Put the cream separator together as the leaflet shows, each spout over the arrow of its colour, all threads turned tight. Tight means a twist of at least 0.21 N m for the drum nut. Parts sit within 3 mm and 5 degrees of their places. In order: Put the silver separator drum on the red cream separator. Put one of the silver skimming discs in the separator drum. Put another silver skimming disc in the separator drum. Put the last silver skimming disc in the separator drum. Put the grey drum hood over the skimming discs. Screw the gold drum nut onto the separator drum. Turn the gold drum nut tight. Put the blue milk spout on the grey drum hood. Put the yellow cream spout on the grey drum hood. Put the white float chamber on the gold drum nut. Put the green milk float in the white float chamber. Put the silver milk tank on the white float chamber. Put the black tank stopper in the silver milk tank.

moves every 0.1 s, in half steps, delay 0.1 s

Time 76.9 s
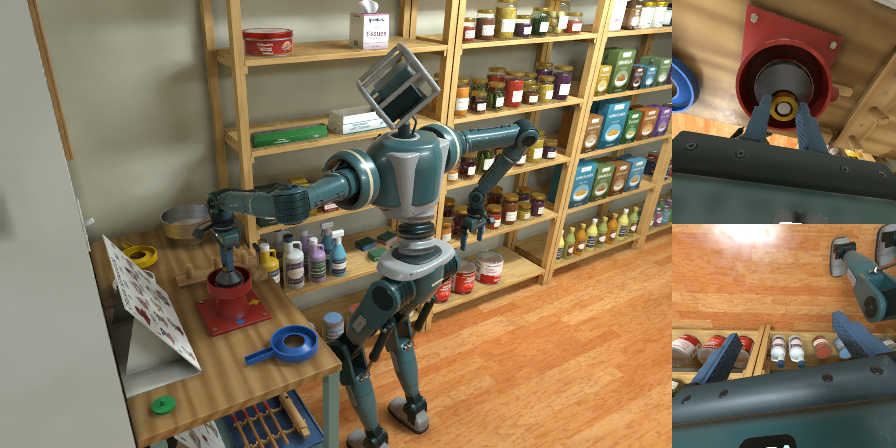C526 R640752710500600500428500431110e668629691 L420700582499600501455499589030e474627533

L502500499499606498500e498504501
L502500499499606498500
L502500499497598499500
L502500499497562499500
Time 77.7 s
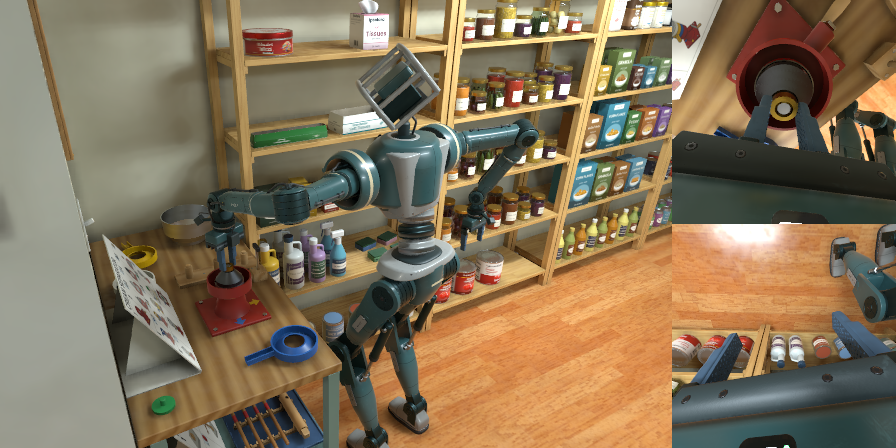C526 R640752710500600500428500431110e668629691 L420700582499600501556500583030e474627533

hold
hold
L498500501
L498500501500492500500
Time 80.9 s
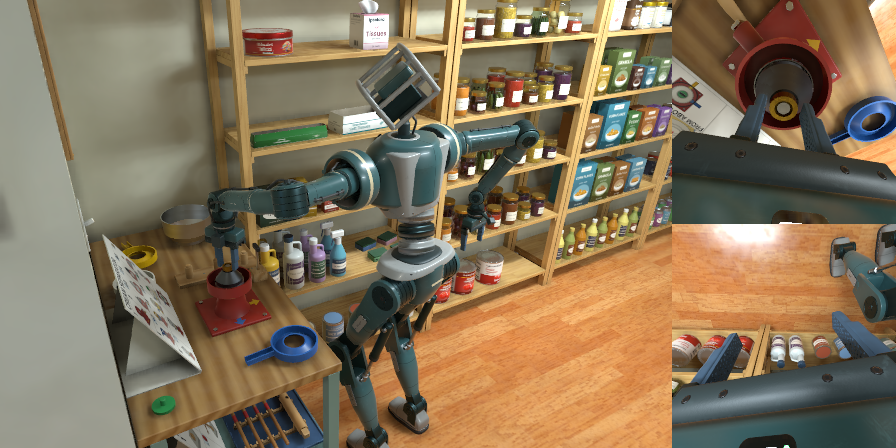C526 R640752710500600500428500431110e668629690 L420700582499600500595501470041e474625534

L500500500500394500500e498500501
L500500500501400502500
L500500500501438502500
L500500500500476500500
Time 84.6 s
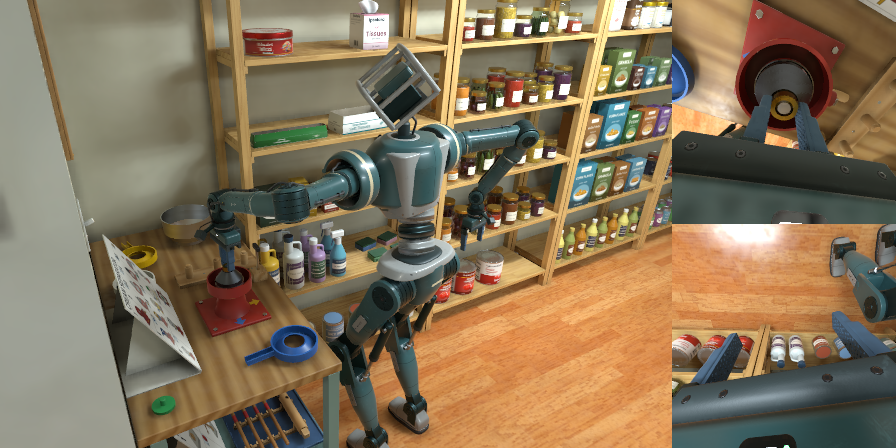C526 R640752710500600500428500431110e668629690 L420701582499600501446499584030e474627533

L499500498499606498500
L499500498497606499500
L500500500497606499500e501506497
L500500500500598500500
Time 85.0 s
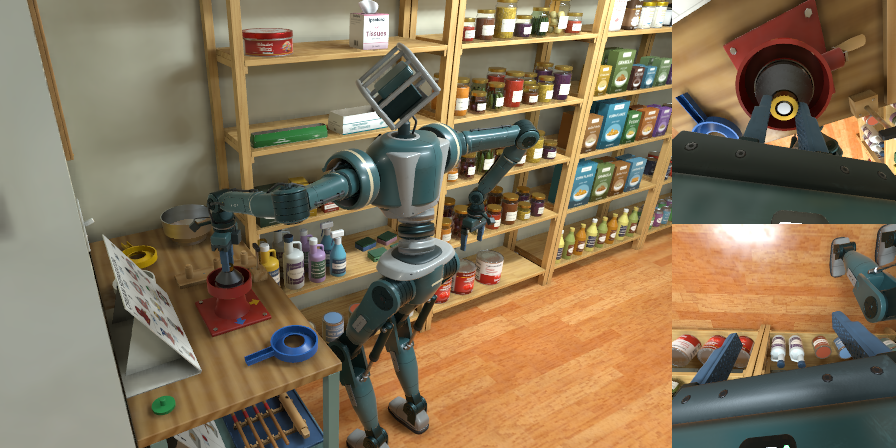C526 R640752710500600500428500431110e668629690 L420701582499600501521500598030e474627533

L500500500500562500500
L500500500500524500500
hold
hold
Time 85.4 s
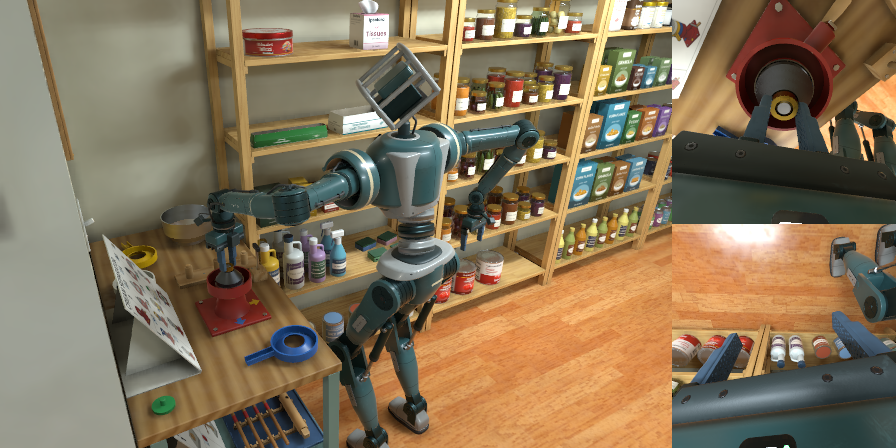C526 R640752710500600500428500431110e668629690 L420701582499600501556500583030e474628533

L500500500498500501511
hold
hold
hold
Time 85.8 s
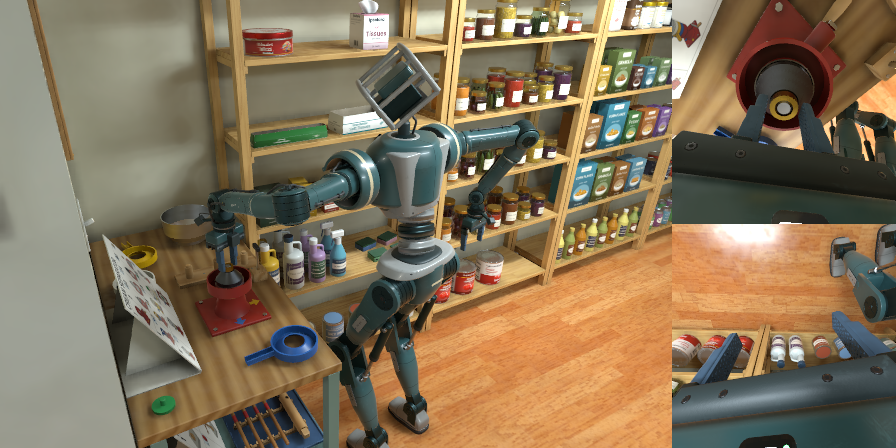C526 R640752710500600500428500431110e668629690 L420701582499600500556500583041e474628533

L500500500500492500500
L500500500500456500500
L500500500500416500500
L500500500500396500500
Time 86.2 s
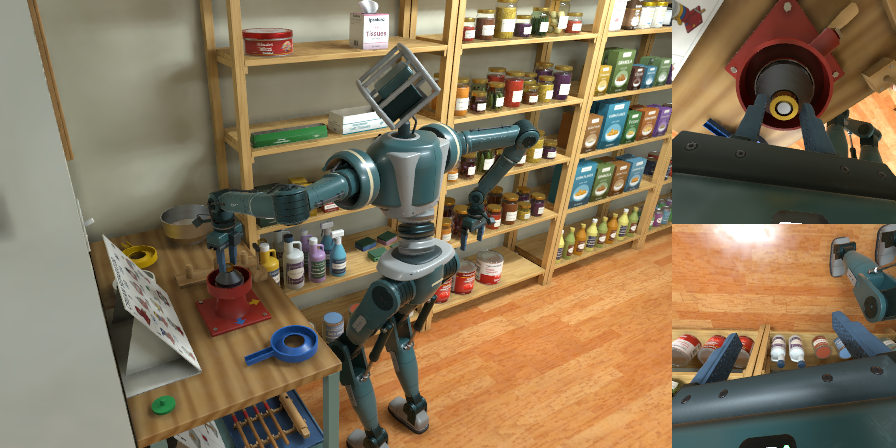C526 R640752710500600500428500431110e668629690 L420701582499600500527500596041e474627533

L500500500501392502500e502502499
L500500500501392502500
L500500500500392500500
L500500500500392500500
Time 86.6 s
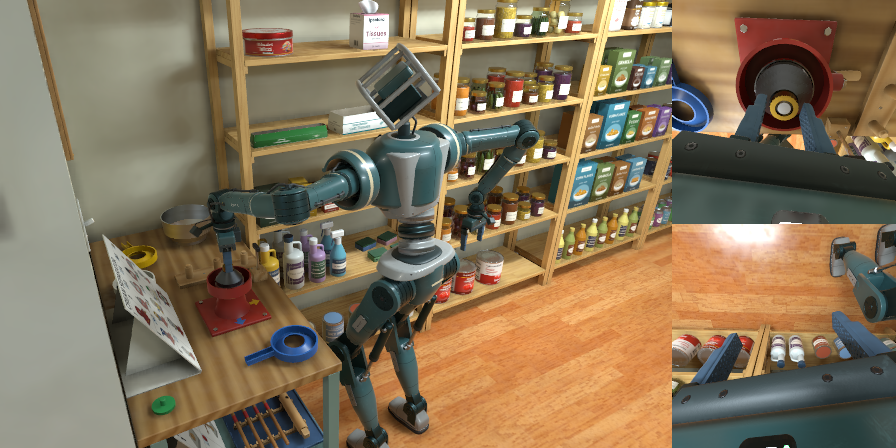C526 R640752710500600500428500431110e668629690 L420701582499600500450499587041e474627533

L500500500501394502500e502502499
L500500500501392502500
L500500500500392500500
L500500500500392500500
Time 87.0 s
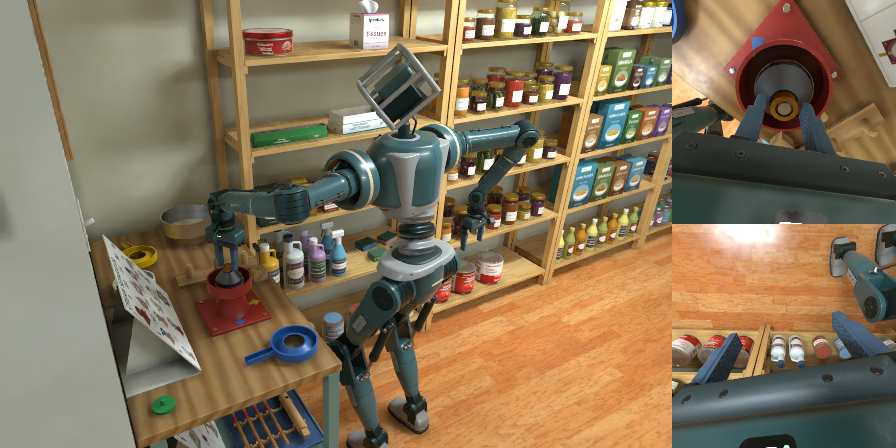C526 R640752710500600500428500431110e668629690 L420701582499600501406499535041e474627533

L500500500501392502500
L500500500501394502500e500502500
L500500500500392500500
L500500500500392500500
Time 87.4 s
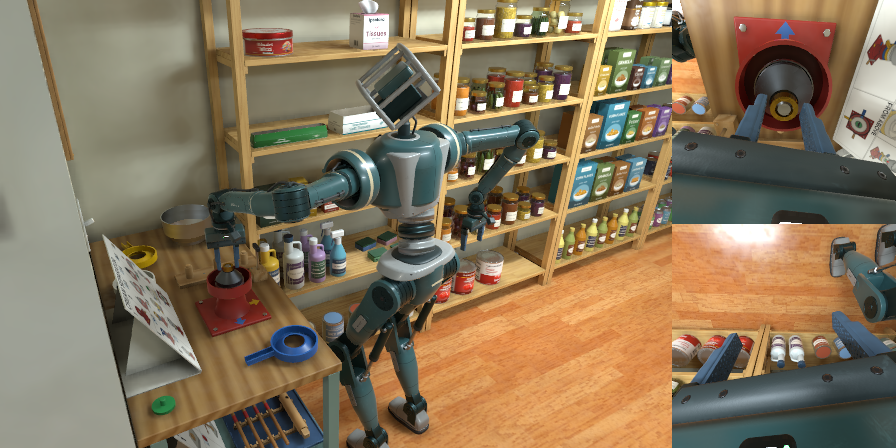C526 R640752710500600500428500431110e668629690 L420701582499600501414499449041e474626533

L500500500500392500500
L500500500501392502500e502500499
L500500500501400502500
L500500500500438500500
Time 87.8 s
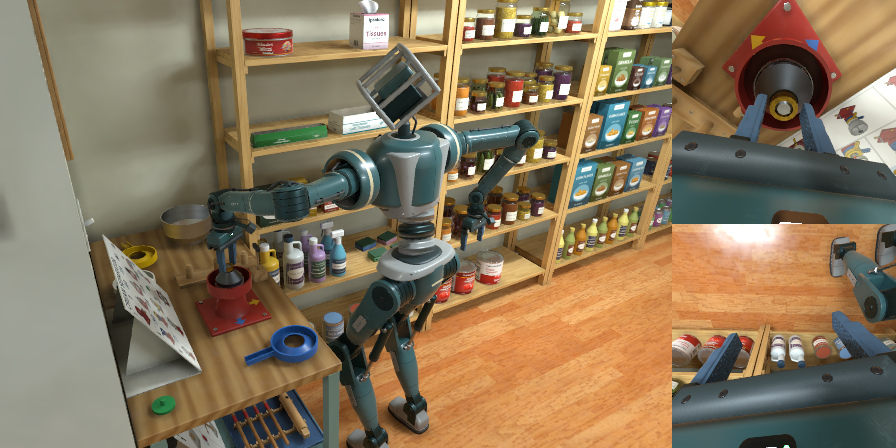C526 R640752710500600500428500431110e668629690 L420701582499600500474500403041e474626533

L500500500500476500500
hold
L500500500500500500477
hold
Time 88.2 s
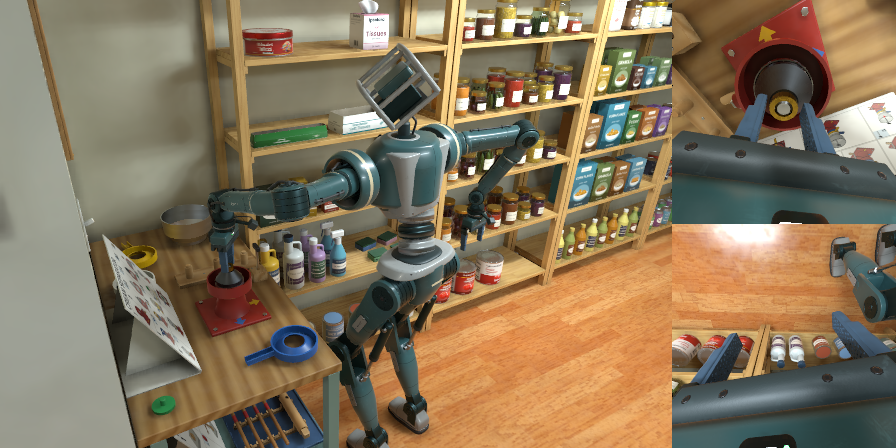C526 R640752710500600500428500431110e668629690 L420701582499600500485500401041e474626533

L500500500
hold
hold
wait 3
L500500500500544500500
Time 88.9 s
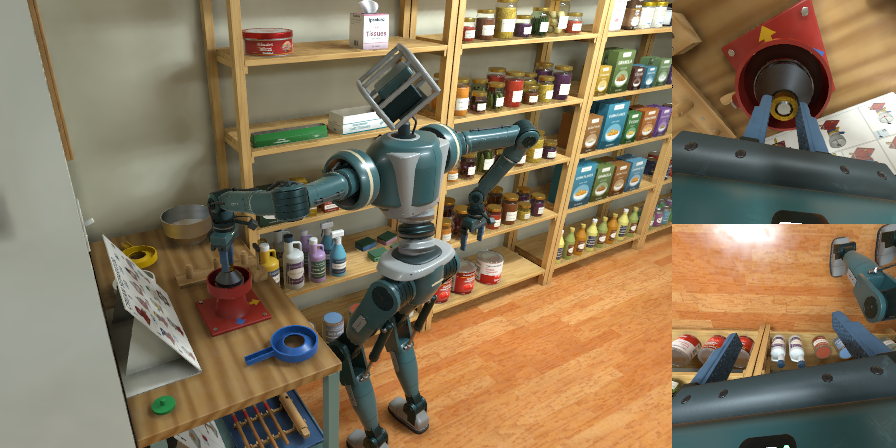C526 R640752710500600500428500431110e668629690 L420701582499600500485500401030e474626533

L500500500500586500500
L500500500499604498500e501506497
L500500500499604498500
L500500500499606498500
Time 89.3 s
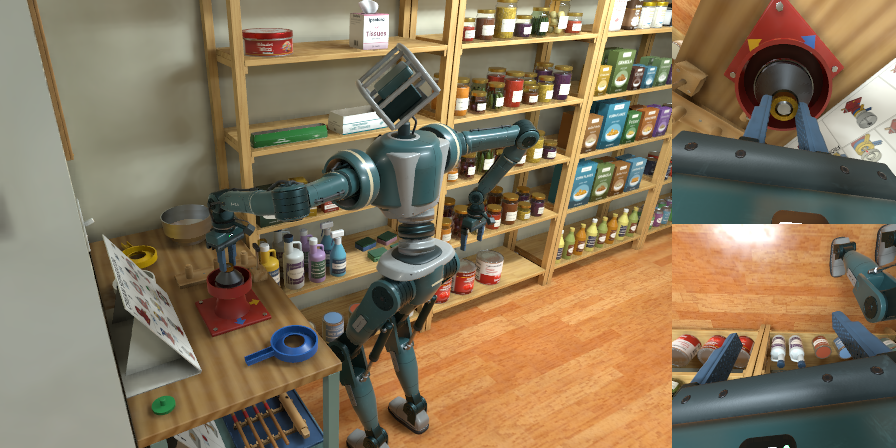C526 R640752710500600500428500431110e668629690 L420701582499600500439499420030e474626533

L502500499499606498500
L502500499499604498500e500504500
L502500499499604498500
L502500499499606498500
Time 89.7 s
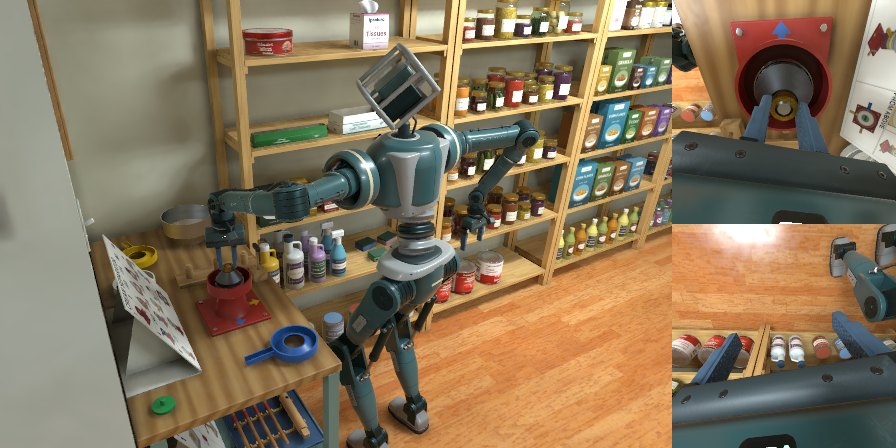C526 R640752710500600500428500431110e668629690 L420701582499600501400499495030e474627533

L502500499499606498500
L502500499499606498500e496508502
L501502502499602498500
L503502501499566498500
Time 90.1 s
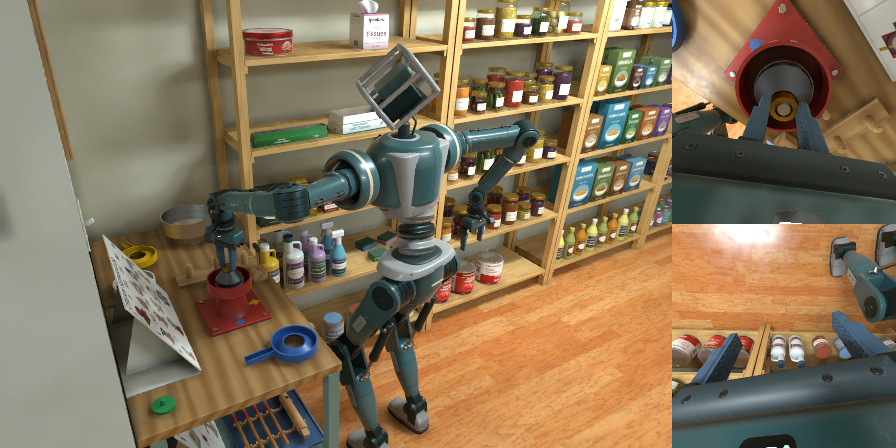C526 R640752710500600500428500431110e668629690 L420701582499600501418499558032e474627533

L502500499499526498500
hold
hold
L500500500500490500500
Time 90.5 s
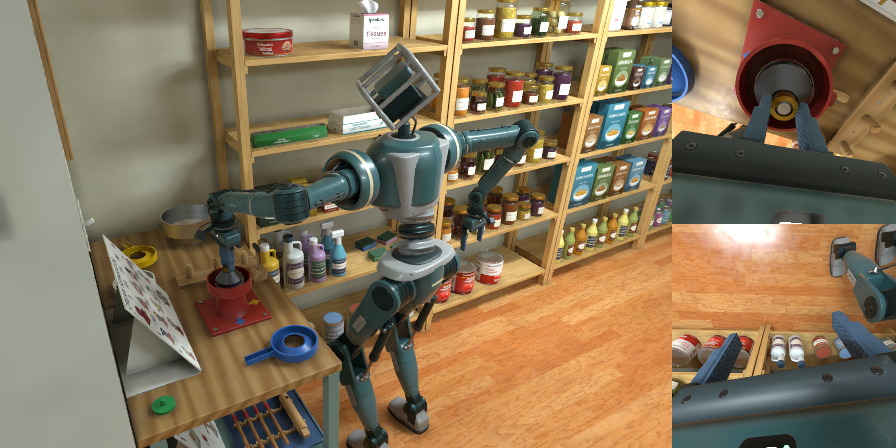C526 R640752710500600500428500431110e668629690 L420701582500600501438499578030e474627533

L500500500500480500500
L500500500500484500500
hold
hold
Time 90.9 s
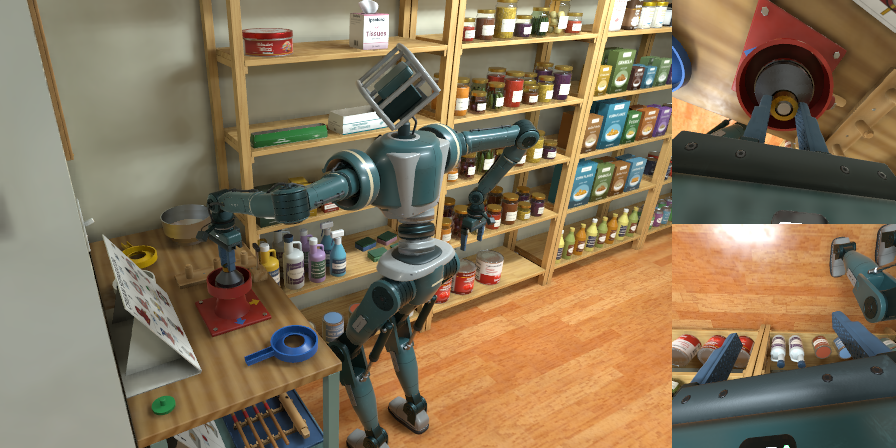C526 R640752710500600500428500431110e668629690 L420701582500600501431499572030e474627533

L500500500500498500511
hold
hold
hold
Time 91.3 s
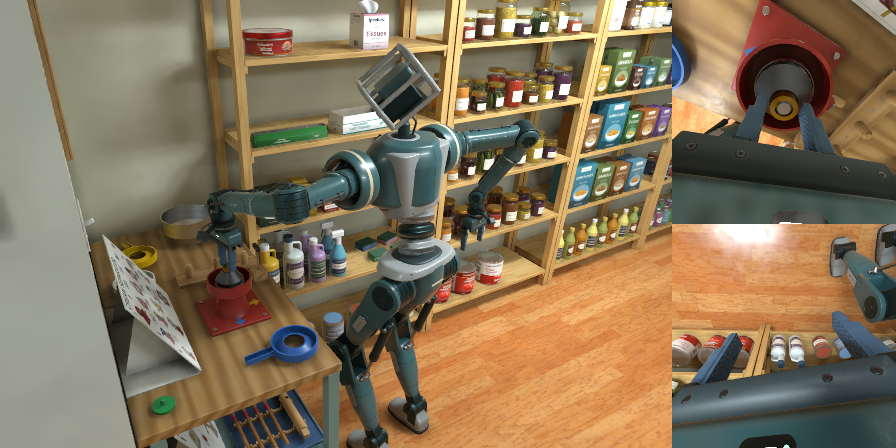C526 R640752710500600500428500431110e668629690 L420701582500600501430499572041e474627533

L500498500
L500482500
L504464494498498501478
L526462470495492504500
L550470443491482509500e576476473
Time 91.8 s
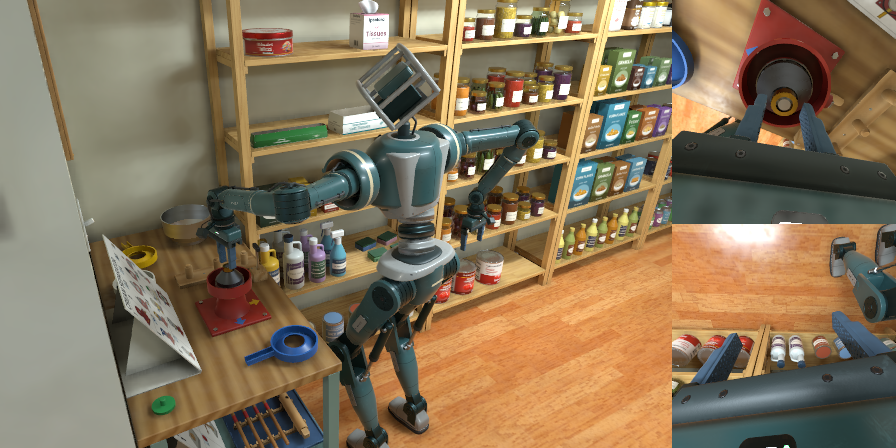C526 R640752710500600500428500431110e668629690 L421696581499600500429499571036e478625532

L567484426489476510500e595472473
L571498420487474510500e602472478
L571512420485474510500e600472486
L570524423485474510500e590476495
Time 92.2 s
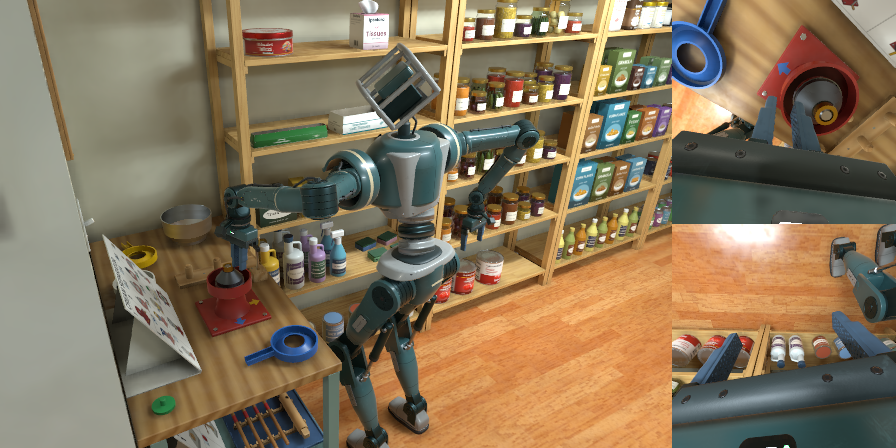C526 R640752710500600500428500431110e668629690 L434693567493599492419499559019e494621527

L569542425484474508500e575480500
L562556431486474507500e555492500
L551572440486476507500e526502499
L543582451485478505500e491500500
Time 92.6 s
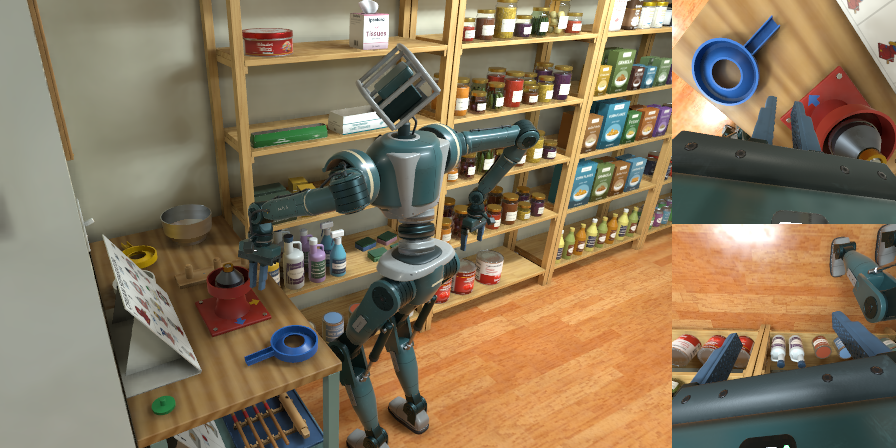C526 R640752710500600500428500431110e668629690 L448702552490597479409499542019e511617527

L534586464488482503500e453488504
L527580472490486502500e440494504
L517558481492490502500
L508536489496494502500
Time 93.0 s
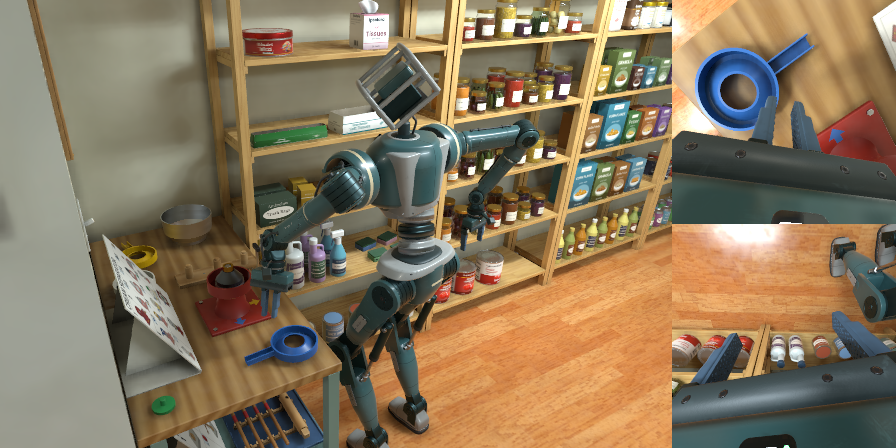C526 R640752710500600500428500431110e668629690 L456722543491595469404500528019e502617527

L505516496498496501500
hold
L500500500
hold
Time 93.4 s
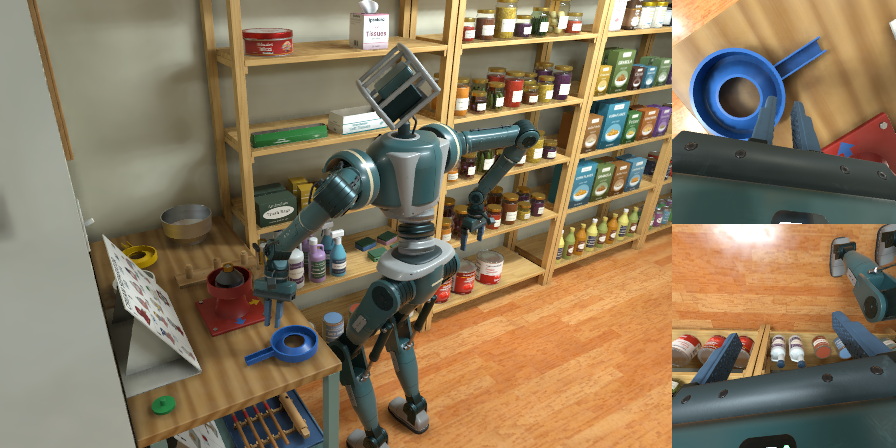C526 R640752710500600500428500431110e668629690 L457725542491594467403500526019e501619527

L498502501
L498514501
L496530502
L494542501500502500500
L496548502e471534498
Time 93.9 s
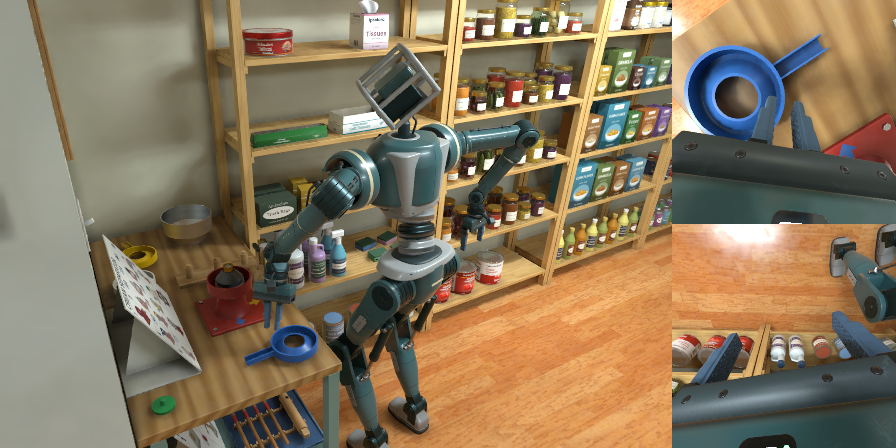C526 R640752710500600500428500431110e668629690 L456729542491594467403500526019e497622527

L498540501e478532500
L500528500e485522501
L500514500
hold
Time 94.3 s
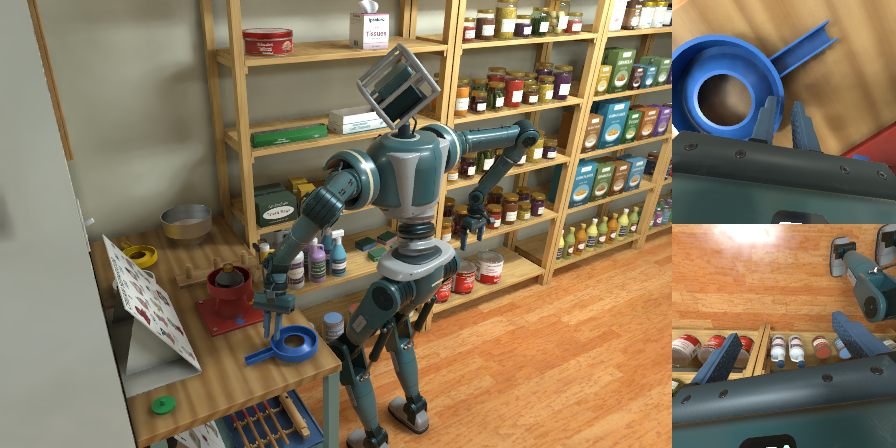C526 R640752710500600500428500431110e668629690 L456736542491594467404500526019e493626526

hold
L500500500500500500481
hold
hold
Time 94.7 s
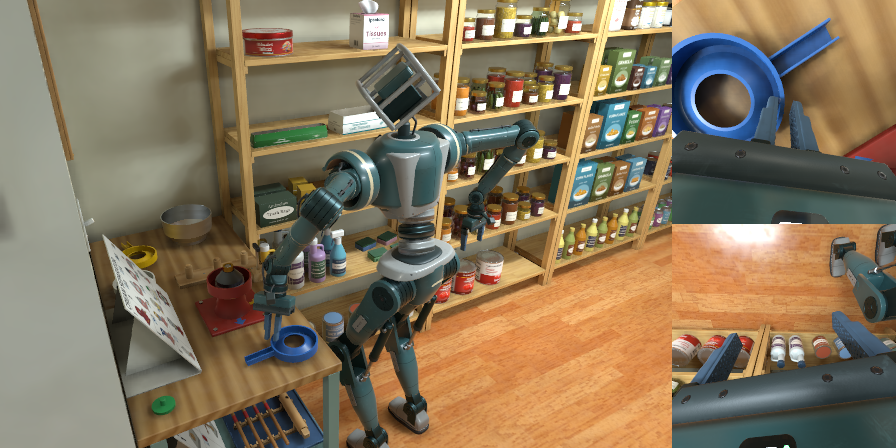C526 R640752710500600500428500431110e668629690 L456737542491594467404500526012e493627526

hold
hold
hold
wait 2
L500480500
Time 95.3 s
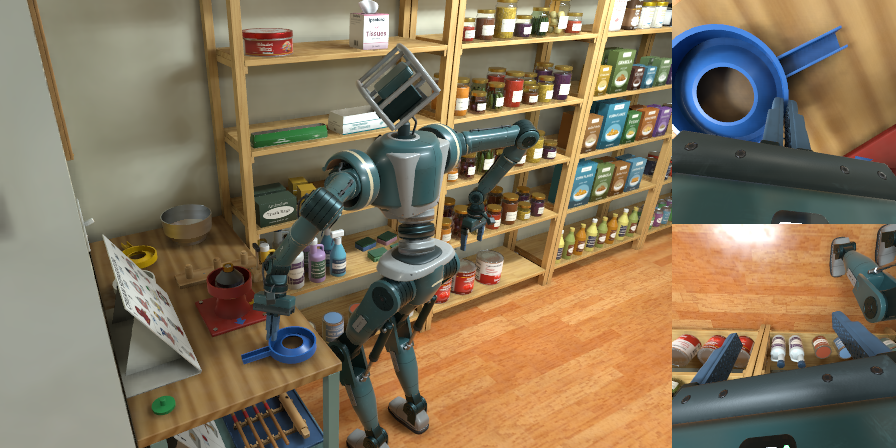C526 R640752710500600500428500431110e668629690 L456737542491594467404500526004e493627526

L501458502499496498500
L497428504499484498500e533464500
L490406507500470500500e540466501
L487396510500460500500e538468502
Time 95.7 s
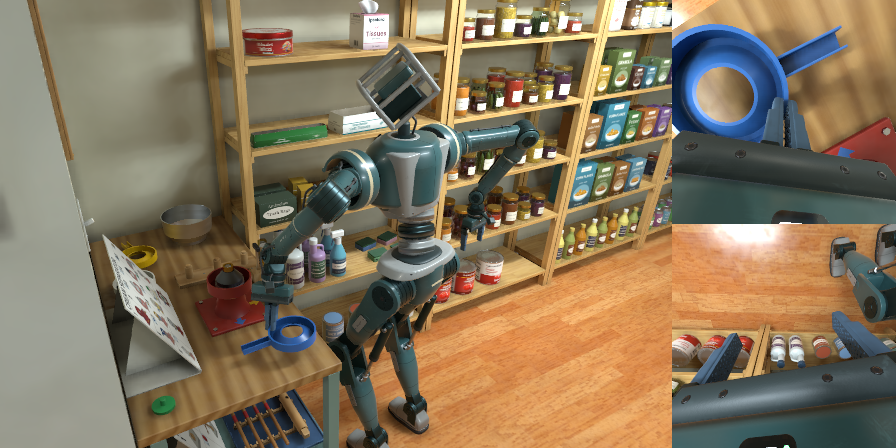C526 R640752710500600500428500431110e668629690 L455726543494594467402500519004e497622527

L486394513498454501500e529476504
L484394514498452501500e518482505
L481396516500450500500e504488505
L470402521500442500500e481494502
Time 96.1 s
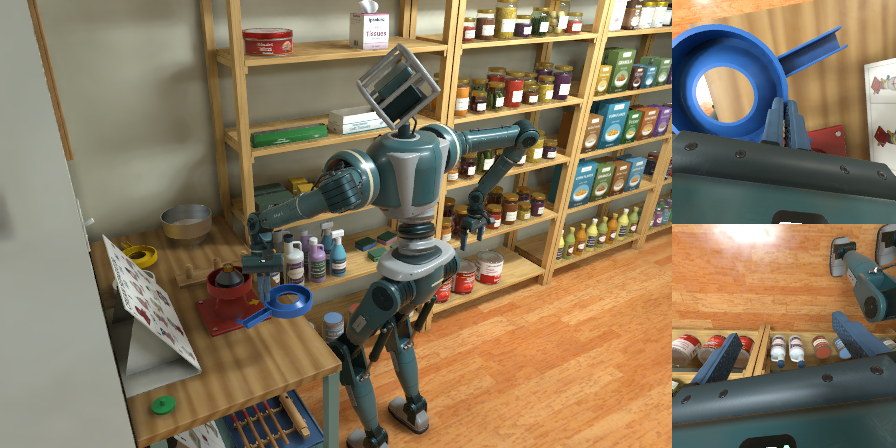C526 R640752710500600500428500431110e668629690 L452700546506594467402500481004e504616528

L459412530500436500500
L445432542500432500500
L433456550498430501500
L423482556498428501500
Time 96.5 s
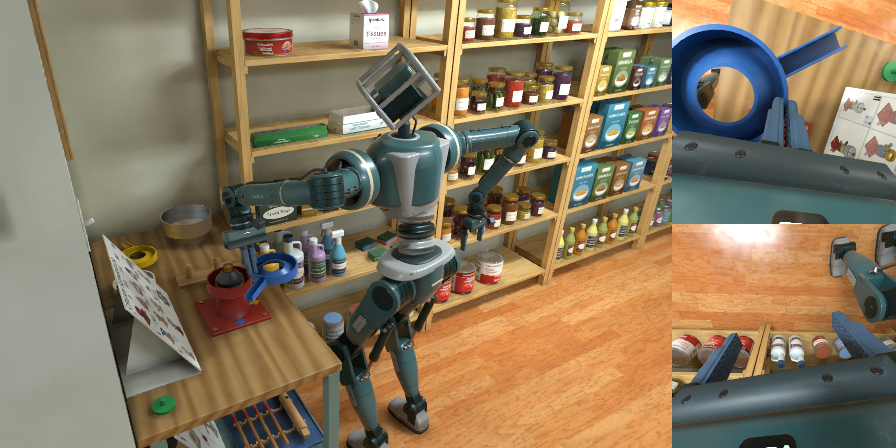C526 R640752710500600500428500431110e668629690 L443686552519594473418500442004e496616528

L418502561500430500500
L422516559500434500500
L430522553499442503500
L449520537499458503500
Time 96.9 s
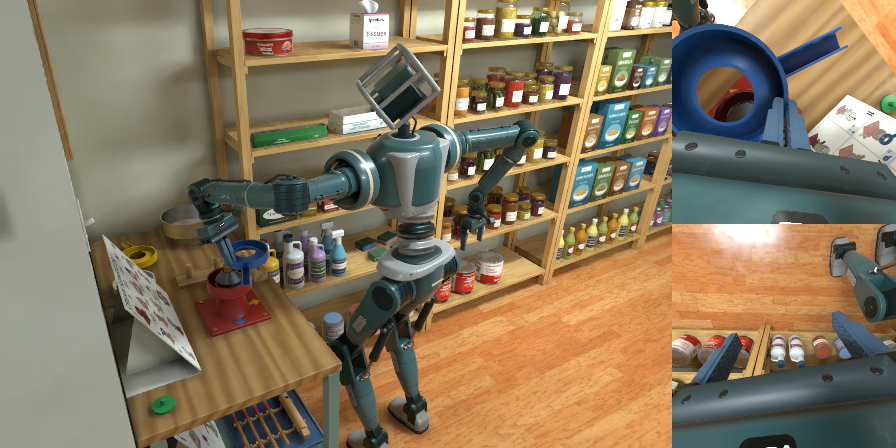C526 R640752710500600500428500431110e668629690 L424687566532594487461500408004e470624536

L470514521499474503500
L486506509500488500500
hold
L500500500
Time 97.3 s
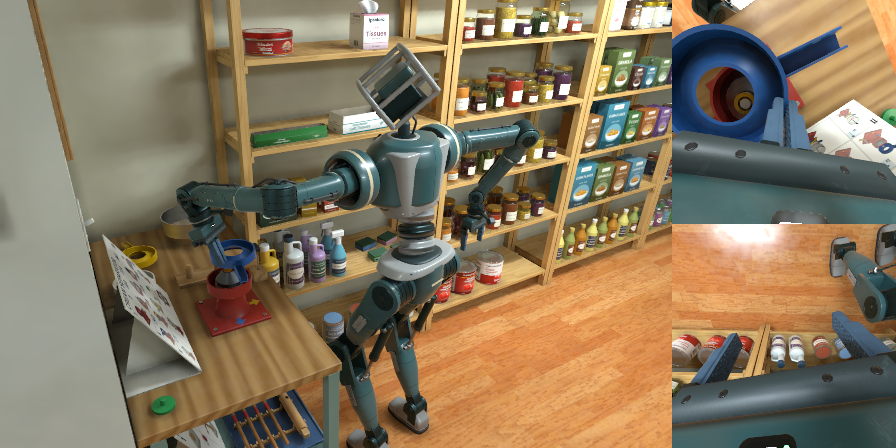C526 R640752710500600500428500431110e668629690 L420689569533594491473500404004e466626538

hold
L500502500501498502500
L497516495501494502500
L495532489499488503500
L491546486499486503500
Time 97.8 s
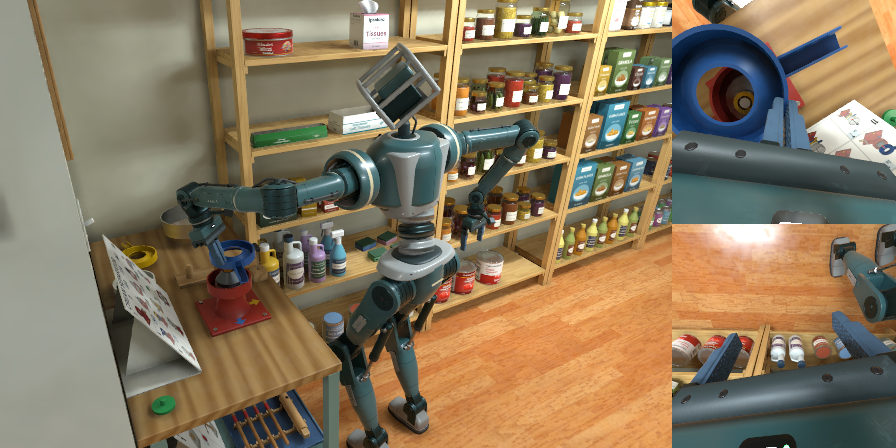C526 R640752710500600500428500431110e668629690 L420691568532594492476500403004e466626538

L490550487499486503500
L494548492
L498542496500496500500
L502532499
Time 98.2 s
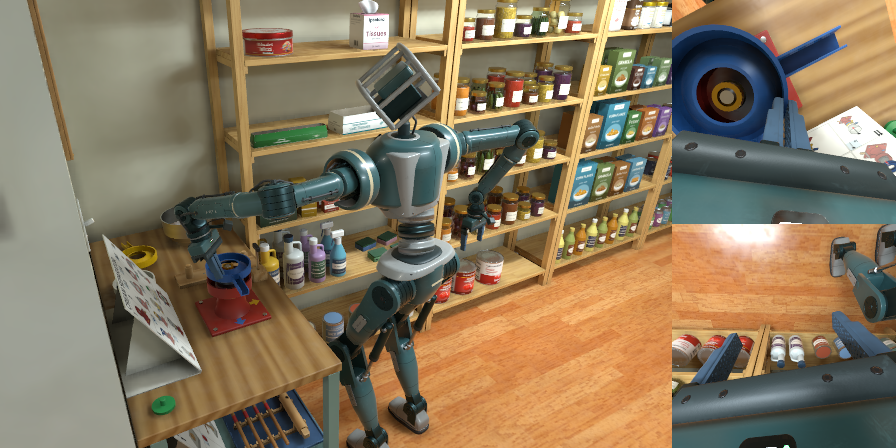C526 R640752710500600500428500431110e668629690 L418701566532595494484499401004e465627539

L500522500
L500512500
hold
hold
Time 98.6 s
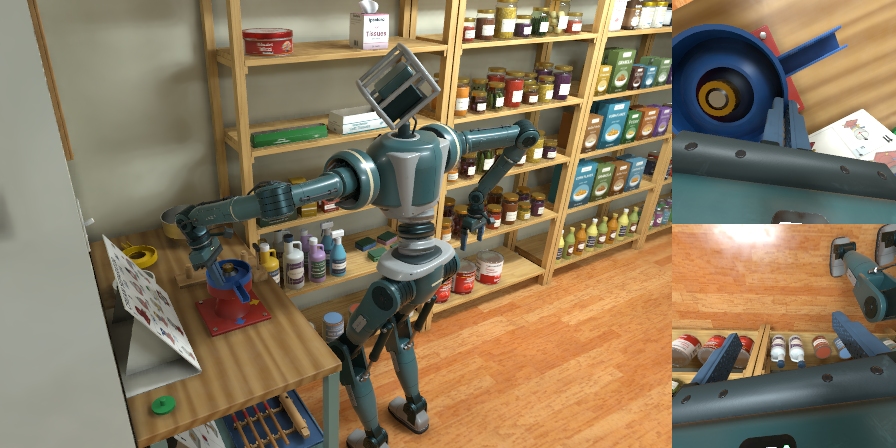C526 R640752710500600500428500431110e668629690 L418705566532595494485499401004e464628540

L500504500501500502510
L500504500501500502509
hold
hold
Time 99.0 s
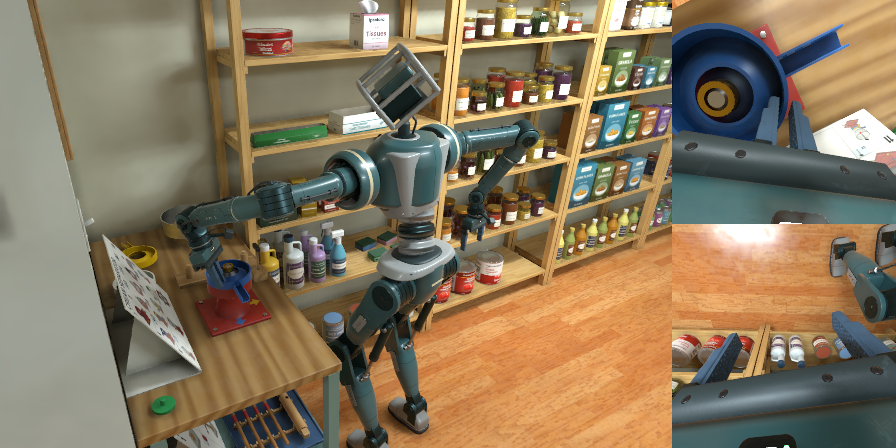C526 R640752710500600500428500431110e668629690 L418706566531595494485499401013e464628539

L500490500
L500470500e508502494
L495452509500494500506
L488438526500484500500
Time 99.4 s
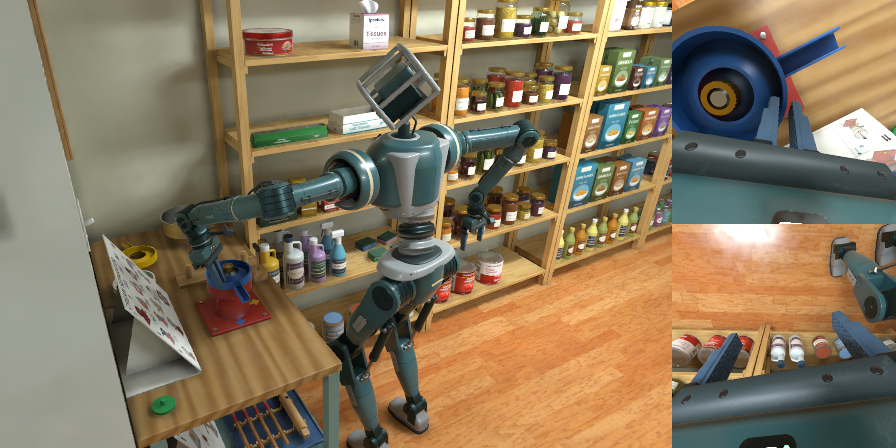C526 R640752710500600500428500431110e668629690 L418703566531595494484499401013e465628539

L475452550499470498500
L461488576499452498500
L452516596500440500500
L448524600500436500500
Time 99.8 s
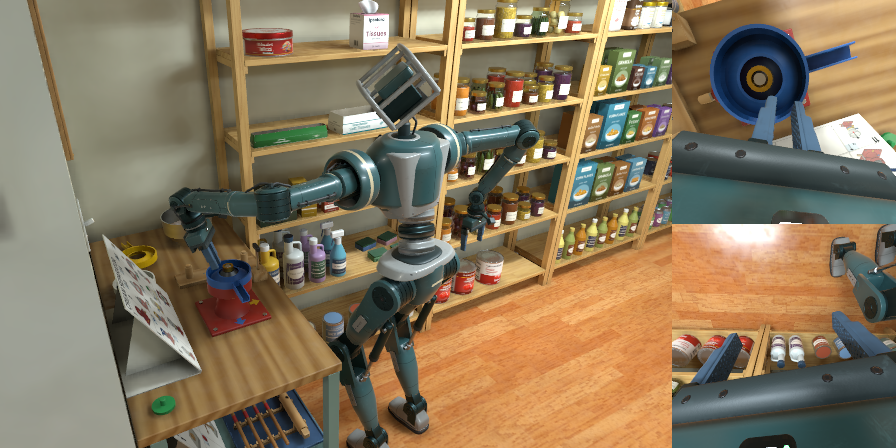C526 R641752710500600500428500431110e668629690 L413695576532595501506499400019e460631542

L448522600500434500500
L448522600501434502500
L446522601499436503500
L445522599499436503500
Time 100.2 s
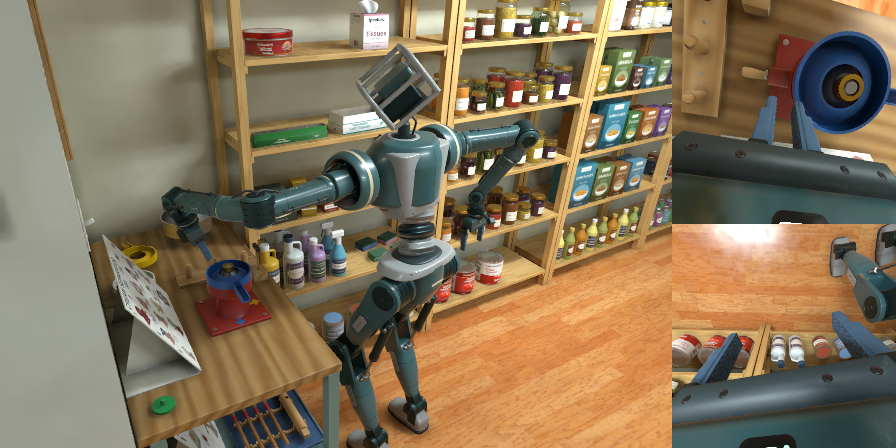C526 R640752710500600500428500431110e668629690 L400700599528594518557499418019e448642554

L445522599501434502500
L446522596501434502500e469524552
L444520597499436503500
L443520595499436503500
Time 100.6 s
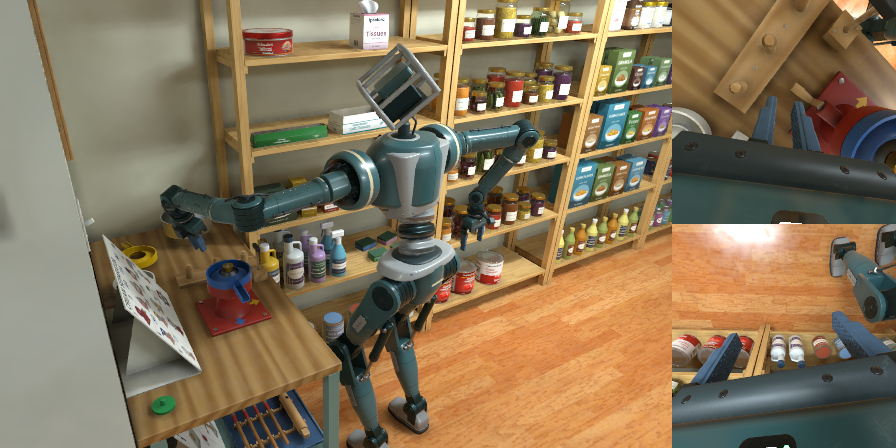C526 R640752710500600500428500431110e668629690 L388704620517594529589499454019e441648566

L443522595500436504500
L442520594500434504500
L442524594500436504500
L444532588500436504500
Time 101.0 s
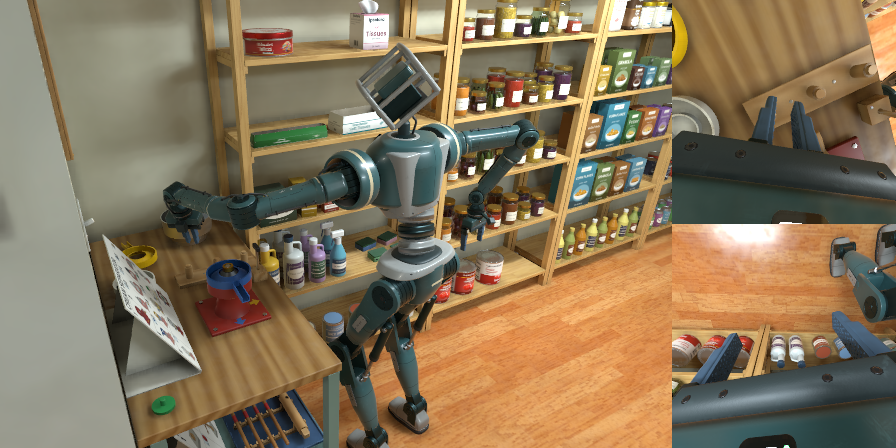C526 R640752710500600500428500431110e668629690 L378708638503594533600499494019e437652577

L452546576499444503500
L463562557499456503500e495520573
L477564535499472503500
L488548512502486504500
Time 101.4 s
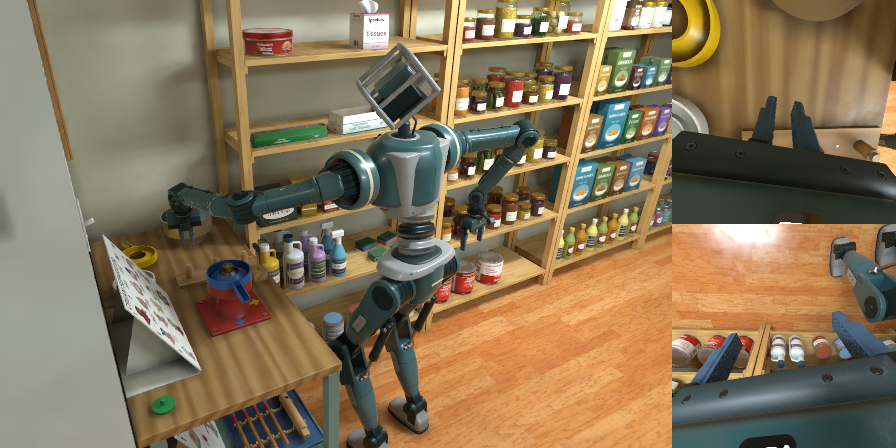C526 R640752710500600500428500431110e668629690 L368718655490594532594499533019e434657595

L496530500501494502500
hold
hold
hold
